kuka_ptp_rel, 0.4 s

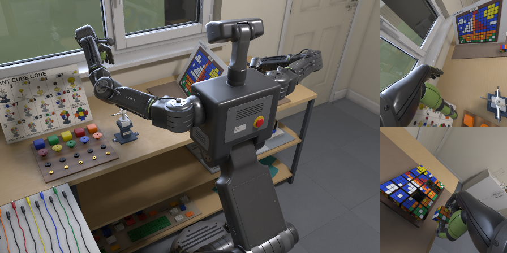R joints 96 76 -118 99 52 -82 116, 419 -542 104, 0 0 -100, 10 -99 0, 17, tips 17 25 107, 17 70 107, 7 44 65, -10 41 58, -21 40 53. L joints 86 29 -42 47 76 -88 -35, 652 254 338, 0 -1 -100, -67 74 -1, 96, tips 15 12 123, 21 -106 124, 4 -106 125, -13 -107 122, -28 -104 102. Torso joints 413. Base. Camera -831 734 1086, 69 -44 -58, -52 -85 3

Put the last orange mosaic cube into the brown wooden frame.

R: PTP_REL {A1 1.36, A2 7.57, A3 0.06, A4 -4.93, A5 -1.25, A6 23.73, A7 -34.40}
R: GRIP(2.7)
R: SET_middle({middle_x 0.0, middle_y 1.0, middle_z -0.5})
L: PTP_REL {A1 0.35, A2 -0.18, A3 -0.04, A4 -0.50, A5 -0.02, A6 -0.12, A7 -0.17}
SET_torso({t1 -2.1})
